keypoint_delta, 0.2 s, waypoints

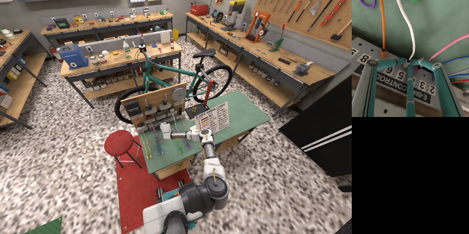R -159 1125 711, -22 79 58, -94 0 -35, 4, tips 0 -19 198, 4 0 199, -3 1 199. Base. Camera 1167, -1 80 59, 100 1 0

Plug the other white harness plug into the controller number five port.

R496497503537499515463499487t500527490i462480477m535480478
